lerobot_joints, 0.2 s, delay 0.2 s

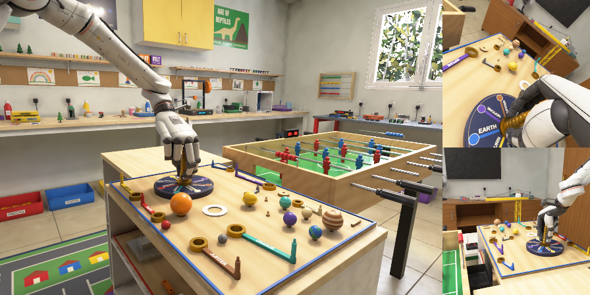R joints -19 37 88 -63 84 98, 661 56 844, 1 0 -100, 8 -100 0, 17, tips 20 47 176, 34 85 178, 9 87 178, -14 58 81, -31 59 74. Torso joints 452. Base. Camera 292 -677 1101, 56 80 -21, 82 -57 2
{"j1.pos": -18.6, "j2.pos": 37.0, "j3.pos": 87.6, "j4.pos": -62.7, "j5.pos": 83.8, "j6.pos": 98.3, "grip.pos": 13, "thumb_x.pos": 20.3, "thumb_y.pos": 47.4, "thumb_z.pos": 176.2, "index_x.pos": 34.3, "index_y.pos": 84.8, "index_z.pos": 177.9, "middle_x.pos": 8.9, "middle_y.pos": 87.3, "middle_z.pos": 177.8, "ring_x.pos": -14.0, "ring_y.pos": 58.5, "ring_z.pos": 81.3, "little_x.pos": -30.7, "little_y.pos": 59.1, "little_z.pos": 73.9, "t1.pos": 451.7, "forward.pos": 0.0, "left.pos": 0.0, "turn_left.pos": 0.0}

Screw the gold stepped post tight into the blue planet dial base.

{"j1.pos": -14.0, "j2.pos": 53.9, "j3.pos": 58.3, "j4.pos": -62.4, "j5.pos": 123.8, "j6.pos": 106.4, "grip.pos": 2, "thumb_x.pos": 24.1, "thumb_y.pos": 73.4, "thumb_z.pos": 167.2, "index_x.pos": 31.8, "index_y.pos": 72.5, "index_z.pos": 173.7, "middle_x.pos": 8.4, "middle_y.pos": 74.0, "middle_z.pos": 172.4, "ring_x.pos": -14.2, "ring_y.pos": 60.6, "ring_z.pos": 79.8, "little_x.pos": -30.4, "little_y.pos": 59.3, "little_z.pos": 73.0, "t1.pos": 451.8, "forward.pos": 0.1, "left.pos": -0.1, "turn_left.pos": 0.0}
